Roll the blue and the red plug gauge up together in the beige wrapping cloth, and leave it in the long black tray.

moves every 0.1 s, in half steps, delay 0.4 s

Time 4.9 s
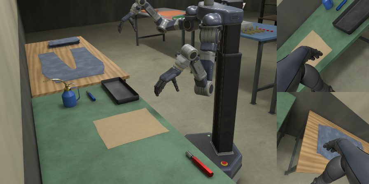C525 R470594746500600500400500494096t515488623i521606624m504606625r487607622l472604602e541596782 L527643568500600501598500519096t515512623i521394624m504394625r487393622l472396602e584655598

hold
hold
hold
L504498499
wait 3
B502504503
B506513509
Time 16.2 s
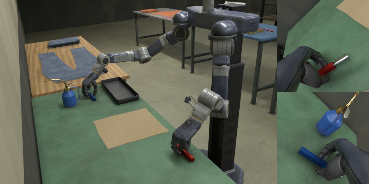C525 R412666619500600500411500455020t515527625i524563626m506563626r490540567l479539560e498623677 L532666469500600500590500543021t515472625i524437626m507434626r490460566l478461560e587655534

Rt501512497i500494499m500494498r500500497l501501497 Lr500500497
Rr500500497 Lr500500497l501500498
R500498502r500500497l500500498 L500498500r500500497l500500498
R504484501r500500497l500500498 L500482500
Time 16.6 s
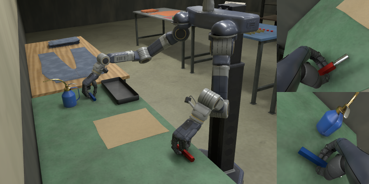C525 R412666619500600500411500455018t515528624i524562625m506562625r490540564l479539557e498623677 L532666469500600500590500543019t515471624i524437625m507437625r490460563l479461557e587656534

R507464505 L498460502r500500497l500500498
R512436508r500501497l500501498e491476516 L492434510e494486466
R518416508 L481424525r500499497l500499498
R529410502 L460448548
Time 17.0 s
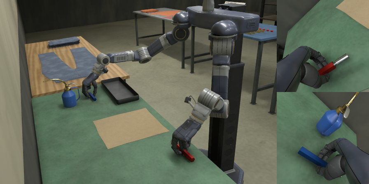C525 R412664619500600500411500455018t515529624i524561626m506562625r491540560l479540554e498623677 L532664469500600500590499543018t515471624i524438625m507437625r490460560l479461555e587655534

R543418492r499501498l500501498 L438482570500502502500
R562442476 L429498578r499499499l500499499
R577470460500502500500e505506505 L429500578500502500500
R585492452500504500500r500502499e506512499 L430500580
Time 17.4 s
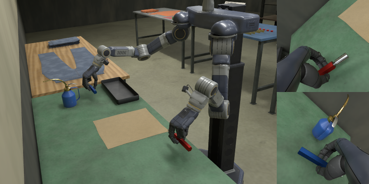C525 R416649620500600500411500455018t515529624i524562626m506562625r491541558l479541553e497619681 L527652475500600500590500543018t515471624i524438625m507437625r490460557l479460552e585653528

R589500449500504498500 L429502578500502500500r500498499l500499499
R587504449500504498500 L429502578
R587506449 L429502578500502502500
R587504449502502500500 L429502578500504502500
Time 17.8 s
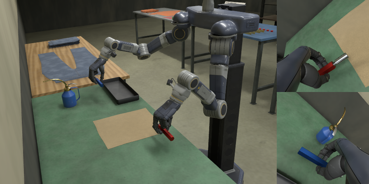C525 R431641612499600500410499456018t515529624i524562626m506562625r490542556l478542551e498620683 L510652492500600500591500542018t515471624i524438625m507437625r490459557l478459552e581654532

R587504449502504500500e495510470 L429500578
R581504451500504498500e495508470 L431500577
R572504457500502498500e495506468 L435506574
R556502469 L449528557500502500500
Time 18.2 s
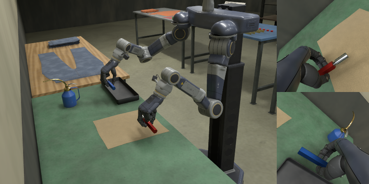C525 R453643599499600500409500459018t515529624i524562626m506562625r490543556l478542551e500624679 L492653511500600500592500540018t515471624i524438625m507437625r490457556l478458551e575653533

R538502479500502500500 L469550536
R520500489 L489552517
L501540504
L504520501
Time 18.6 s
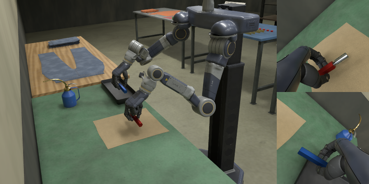C525 R466644591500600500408500461018t515529624i524562626m506562625r490543556l478542551e499626672 L480656524500600500592500539018t515471624i524438625m507437625r490457556l478458551e567651534

hold
hold
hold
L502498500
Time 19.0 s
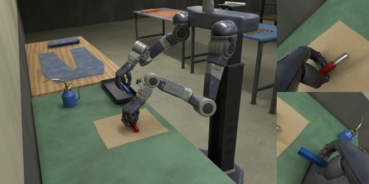C525 R468644590500600500408500461018t515529624i524562626m506562625r490543556l478542551e499626671 L479665526500600500592500539018t515471624i524438625m507437625r490457556l478458551e570653537

hold
L502498498
hold
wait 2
Rt502511497i498494498 L502500502t500495499i500502499m500502499
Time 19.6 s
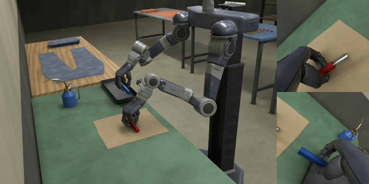C525 R468644590500600500408500461018t515529624i524562626m506562625r490543556l478542551e499626671 L478665526500600500592500539018t515471624i524438625m507437625r490457556l478458551e571653537

Lt501500500i500501500m500501500
Lt500502500i500498500m500498500
L502494502t500503500i500497500m500497500
L502480502t500503500i500496500m500496500
L504462499t500507500i500491500m500492500r500501502l500501501
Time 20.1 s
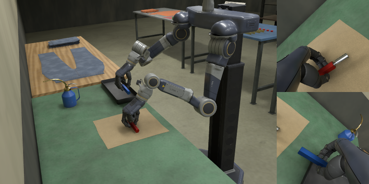C525 R468644590500600500408500461017t516529624i523561626m506561625r490543556l478542551e499626671 L478666526500600500592500539019t515471624i524437625m507437625r490457556l478458551e571653537

L516444488t500507500i500491500m500492500r500503503l501503503
R503498497 L531438474r500502506l500501504e490488474
R509500484 L553458455m499497500r500501504l500500505
R517502467 L571482441r500500503l501501504
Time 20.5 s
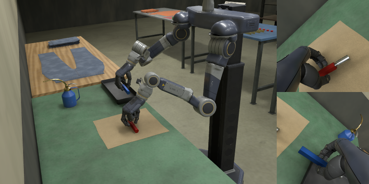C525 R468644590500600500408500461017t516529624i523562626m506561625r490543556l478542551e499626671 L479661526500600500592500539029t515476624i524432625m507432625r490457556l478458551e569652536

R528506442 L578496435r500500502l501501504
R536510422t500511497m500496498e485490434 L579498433r500500502l501501503
R540514413e487486425 L579496433r500500502
R541514411e494488419 L579496433r500500502
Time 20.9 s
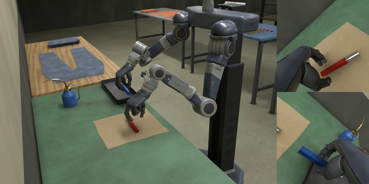C525 R470645585500600500408500461017t516529624i523562626m506561625r490543556l478542551e498626668 L491652515500600500592500539040t515481624i524425625m506426625r490460562l478460557e572652533

R541514409e501488416 L580498435r500500502
R541514409e507488414 L578496435
R543514408e512486415 L575496440
R543512408e518484416 L568496446
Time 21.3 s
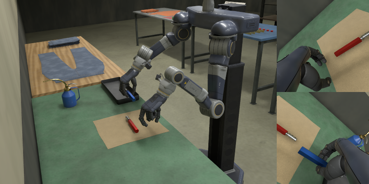C525 R477648568500600500408500461017t516529624i523561626m507561625r490543556l478542551e496624651 L506652502500600500592500539040t515481624i524425625m506426625r490460564l479461559e580655534

R541512409e524482417 L550496458
R538518415e527482422 L533496472
R527538440 L518498490
R515556468
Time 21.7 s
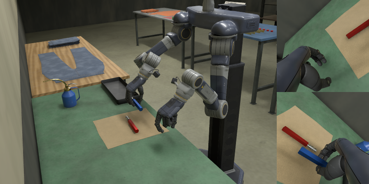C525 R487652544500600501408500461017t515529624i523561626m507561625r490543556l478542551e498621632 L524651487500600500592500539040t515481624i524425625m506426625r490460566l479461560e585655534

R506554490 L501498504
R502538502
R500518502
R502504502
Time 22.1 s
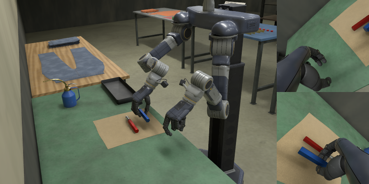C525 R492660532500600501408500461017t515529624i523561626m507561625r490543556l478542551e504620620 L527651484500600500592500539040t515481624i524425625m506426625r490460566l479461560e585655533

hold
hold
hold
hold
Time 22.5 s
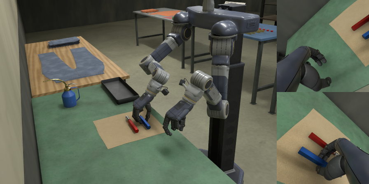C525 R493665532500600500408500461017t515529624i523561626m507562625r490543556l478542551e505622620 L527651484500600500592500539040t515481624i524425625m506426625r490460566l479461560e585655533

L499498504
L499498506
hold
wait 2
R500500502t500505499i500497499m500498499
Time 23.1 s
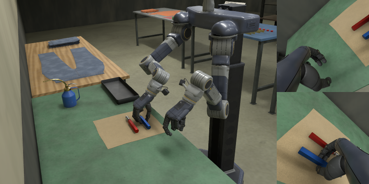C525 R493665532500600500408500461017t515529624i523561626m507562625r490543556l478542551e505622620 L526651484500600500592500539040t515481624i524425625m506426625r490460566l479461560e585655533

Rt501500500i500499500m500499500
Rt500499500i500502500m500501500
R503494503t500498500i500503500m500503500
R503480503t500497500i500504500m500504500
R501464506t500493500i500509500m500509500r500499502l500499501 L501498506
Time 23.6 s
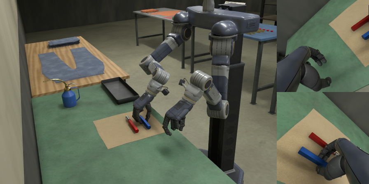C525 R492666532500600500408500461019t515528625i523562626m507562625r490543556l478542551e505622620 L526651484500600500592500539040t515481624i524425625m506426625r490460566l479461560e585655533

R501454524t500493500i500510500m500510500r500497503l501497503 L494500520
R500452547r500498506l500498505e477494532 L486504538498500502500
R500472574r500499504e474508557 L475508561
R500494592498500502500l500500502e482528576 L465512582
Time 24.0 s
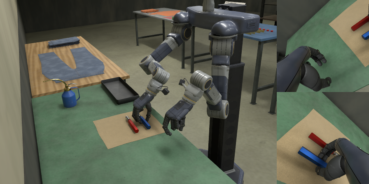C525 R493662532500600500408500461028t516524625i523567626m507567625r490543556l478542551e505621620 L526651485500600500592500539040t515481624i524425625m506426625r490460566l479461560e585655533

R502506600r500500502l501500502e490536584 L462514593498500502500
R503510596500500502500e496534583 L462518593
R502528573r500500502e505532569 L470534575
R502544547r500500502l500500502 L481548550498500502500
